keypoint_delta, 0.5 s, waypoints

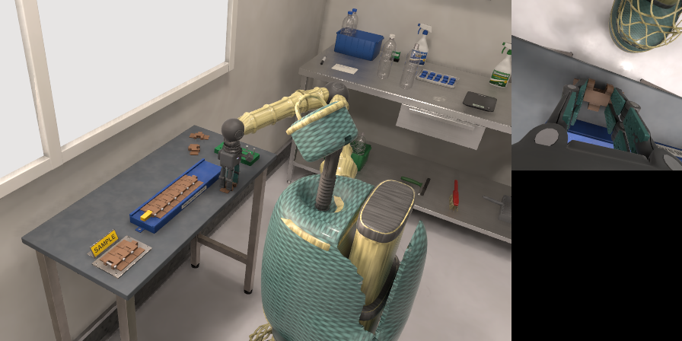R -12 1074 1537, -1 100 0, -44 -1 -90, 41. Base. Camera 1100, 5 55 83, 100 -9 0

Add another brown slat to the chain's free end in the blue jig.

R499461500496501492502501509 B500500500
